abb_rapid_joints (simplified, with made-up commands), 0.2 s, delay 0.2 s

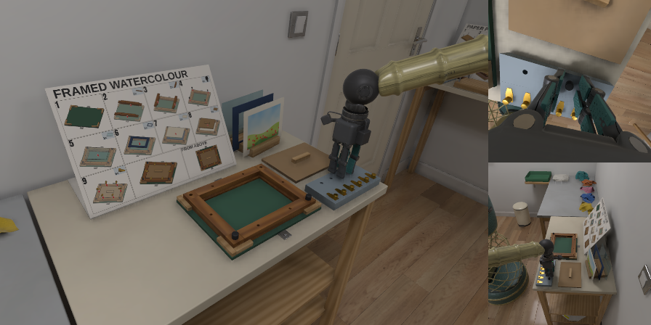R joints 114 63 48 109 94 68 -136, 673 -405 845, 0 0 -100, -5 -100 0, 28. Torso joints 627. Camera 289 323 1316, 63 -58 -52, -65 -76 5
MoveAbsJ [114.1,63.0,48.0,109.5,93.9,67.7,-135.7], v10, fine, tool0;
g_MoveTo 28.2;
Set_torso [626.9];

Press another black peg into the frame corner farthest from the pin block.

MoveAbsJ [113.8,62.9,47.8,109.4,93.7,67.3,-135.6], v10, fine, tool0;
